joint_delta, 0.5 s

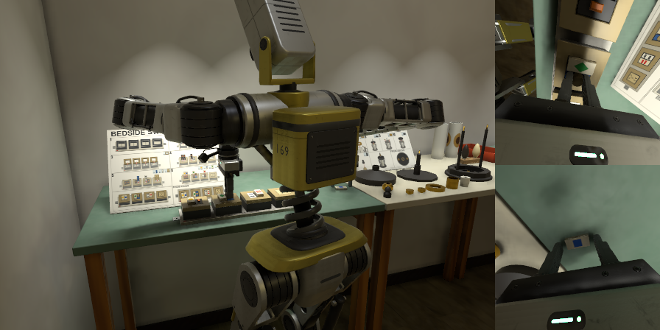R joints 105 102 -125 122 -104 75 -129, 269 -427 24, -1 0 -100, 48 88 0, 59. L joints 93 25 -106 126 83 -77 -1, 292 53 68, 1 0 -100, 98 -22 1, 19. Torso joints 424. Base. Camera -608 460 429, 85 -45 -26, -47 -88 -2

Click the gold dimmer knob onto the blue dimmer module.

R488492486494486471506474 L500502500500500500498515
